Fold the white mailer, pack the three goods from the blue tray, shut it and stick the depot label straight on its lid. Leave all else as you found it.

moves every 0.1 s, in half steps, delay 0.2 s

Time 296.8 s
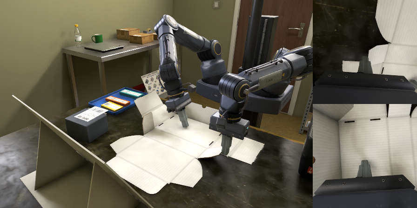C525 R529625468529593477439499421000e511536552 L555618416500600500421499561000e622552455

L443484546508500511500
L445502543506500510500
L448518540505500507500
L453534536
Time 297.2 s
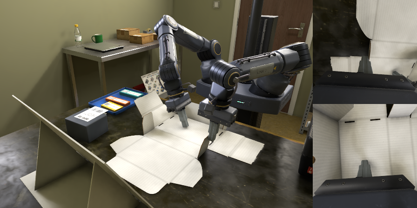C525 R529625468530593477439499421000e511537553 L544611424492600506422490561000e618550457

L463544530
L474548522
L486536513500500500521e491528500
L494490506499502502500
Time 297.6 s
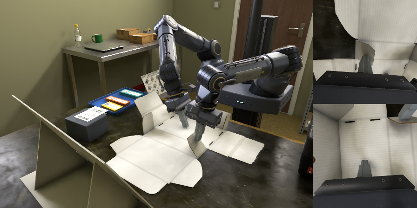C525 R529625468530593477439499421000e511537553 L534618432489599508422486561000e612554459

R501512503 L503442499501508503540
R501496503 L512416491500528500540
R507476499 L522422485500550500540
R537462479493502492500 L526432482500568500540
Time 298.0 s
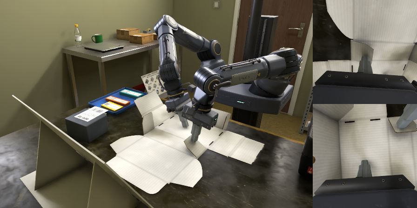C525 R529625468530593477439500421000e511536552 L532617433489599509423486563000e611554460

R571462457486502483500e503510486 L528444481498580499540
R585484448485500481500e500530475 L522466485498590499540
R573502453487500482500 L517484486498594499540
R544520474 L513498489498594499540
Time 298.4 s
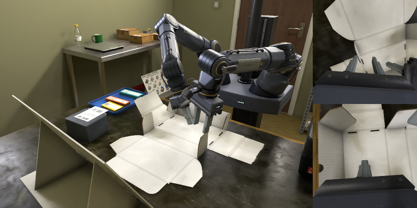C525 R536619464534590473439500421000e512536552 L537603429494599512458486590051e608551463

R515530492 L513504493498594499528
R502526501 L514516496497592501500e451530531
R501520503 L512532495497586501500e487520502
R502516501 L511556497498558499500
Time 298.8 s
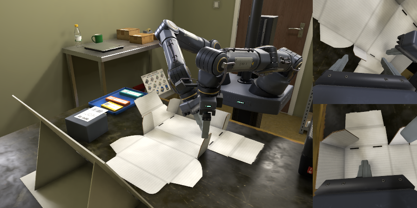C525 R546623457541585468439500421000e512541547 L539601426503599513524487596108e596556470

R502518501500500500500 L510568503
L509552505500504500500
R501518503 L504518502
hold
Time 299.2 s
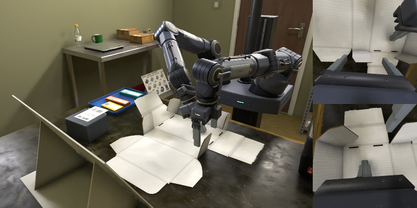C525 R546624457542585467439500421000e511543547 L541611425508599510561487578108e599558467

hold
hold
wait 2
L504500502
hold
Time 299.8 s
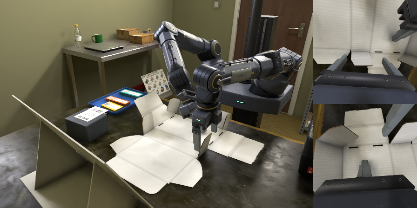C525 R546624457542584467439500421000e511543547 L541614425507599510561488578108e600559466

hold
L502498501
hold
L508500507
L516504516
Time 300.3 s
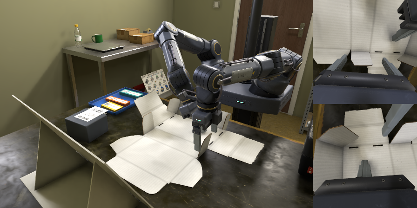C525 R546624457542584467439500421000e511543547 L541614425507599510561488578108e601559465

L523498521501500498500
L520482522
L519470524504502497500
L521468528507502495500
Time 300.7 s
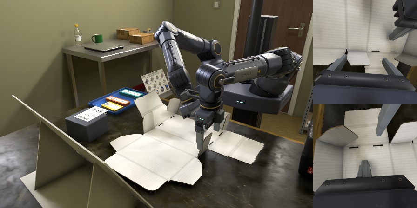C525 R546624457542584467439500421000e511543547 L544614428508599510561487578109e607555462

L525472534508500493500
L527476538508500493500
L530480541508500493500
L532486542510500494500e531490489
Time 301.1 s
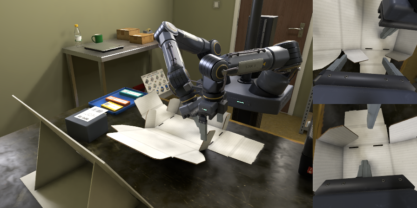C525 R546624457542584467439500421000e511543547 L548607433510599512561485578109e612549461

L533492543510500494500
L533496541
L529502539507500495500
L529506539508500493500
